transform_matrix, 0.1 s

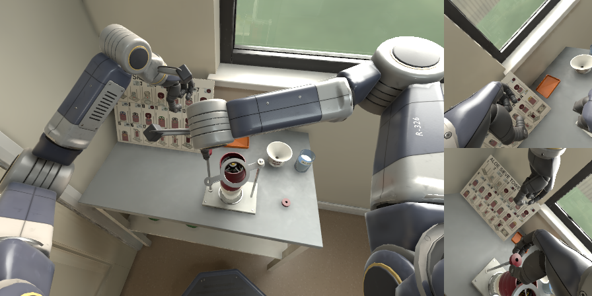R 441 8 258, 0 0 -100, 100 0 0, 23, tips 15 27 124, 23 64 125, 6 65 125, -10 43 56, -22 41 51. L 579 66 304, 0 0 -100, -87 50 0, 17, tips 17 -24 106, 17 -70 107, 6 -43 74, -10 -40 66, -21 -39 59. Base. Head -5 52. Camera 110 -6 683, 62 -6 -79, -9 -100 0
right matrix: 0.002 1.000 0.000 0.441 1.000 -0.002 0.003 0.008 0.003 0.000 -1.000 0.258; gripper: 0.023; thumb: 0.015 0.027 0.124; index: 0.023 0.064 0.125; middle: 0.006 0.065 0.125; ring: -0.010 0.043 0.056; little: -0.022 0.041 0.051
left matrix: -0.499 -0.867 0.001 0.579 -0.867 0.499 -0.001 0.066 0.000 -0.001 -1.000 0.304; gripper: 0.017; thumb: 0.017 -0.024 0.106; index: 0.017 -0.070 0.107; middle: 0.006 -0.043 0.074; ring: -0.010 -0.040 0.066; little: -0.021 -0.039 0.059
base: 0.000 0.000 0.000
head: -0.089 0.900

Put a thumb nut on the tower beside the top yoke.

right matrix: 0.002 1.000 0.001 0.440 1.000 -0.002 0.002 0.008 0.002 0.001 -1.000 0.252; gripper: 0.008; thumb: 0.016 0.038 0.121; index: 0.023 0.057 0.124; middle: 0.006 0.059 0.124; ring: -0.011 0.042 0.056
left matrix: -0.499 -0.867 0.001 0.579 -0.867 0.499 0.000 0.066 -0.001 -0.001 -1.000 0.304; thumb: 0.016 -0.024 0.106; ring: -0.010 -0.041 0.065; little: -0.022 -0.040 0.058
